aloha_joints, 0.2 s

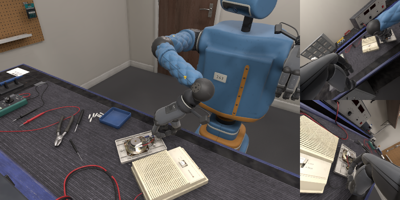R joints 109 4 -104 66 73 -104 111, 627 -95 40, -10 -9 -99, 57 -82 1, 0, tips 17 38 108, 25 54 109, 6 44 66, -13 42 59. L joints 103 46 -49 128 81 -115 72, 439 203 230, 0 0 -100, -100 0 0, 22, tips 17 -27 124, 25 -66 125, 6 -66 125, -14 -67 121. Torso joints 280. Camera 1105 159 548, -69 -46 -55, -55 83 0
[1.805, 0.801, -0.863, 2.230, 1.415, -2.015, 1.259, 0.23, 0.017, -0.027, 0.124, 0.025, -0.066, 0.125, 0.006, -0.066, 0.125, -0.014, -0.067, 0.121, 1.894, 0.074, -1.811, 1.160, 1.267, -1.822, 1.941, 0.00, 0.017, 0.038, 0.108, 0.025, 0.054, 0.109, 0.006, 0.044, 0.066, -0.013, 0.042, 0.059, 0.280]

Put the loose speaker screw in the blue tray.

[1.806, 0.800, -0.864, 2.230, 1.414, -2.016, 1.260, 0.23, 0.017, -0.027, 0.124, 0.025, -0.066, 0.125, 0.006, -0.066, 0.125, -0.015, -0.067, 0.121, 1.911, 0.235, -1.776, 1.442, 1.267, -1.830, 2.096, 0.00, 0.018, 0.042, 0.106, 0.025, 0.051, 0.107, 0.006, 0.044, 0.066, -0.013, 0.042, 0.058, 0.280]
